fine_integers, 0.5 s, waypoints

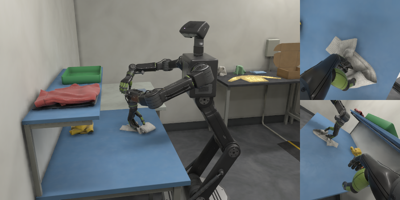R 495 -375 972, 11 22 -97, 40 88 25, 51, tips 15 14 124, 21 80 125, 4 80 125, -13 81 121, -28 82 110. L 401 34 861, -61 31 -73, -65 33 68, 29, tips 15 -25 124, 21 -69 125, 4 -69 125, -12 -69 121, -28 -71 109. Base. Camera 446 1651 1574, -6 -95 -31, -100 7 -1
49492,-37531,97157,6475,29855,3750,5112,1522,1371,12423,2123,7972,12528,363,7994,12539,-1273,8082,12146,-2765,8230,10963,40085,3388,86143,13637,-22298,-8829,2890,1486,-2489,12417,2121,-6858,12534,392,-6900,12516,-1220,-6875,12146,-2750,-7067,10937,0,0,0

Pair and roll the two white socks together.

49495,-37564,97161,6475,29849,3747,5101,1549,1406,12422,2120,7992,12530,367,8006,12538,-1269,8073,12149,-2758,8246,10961,41730,2636,85728,15363,-25236,-3922,4430,1470,-1605,12417,2124,-7777,12536,388,-7822,12520,-1218,-7706,12149,-2754,-7960,10940,0,-3,-1
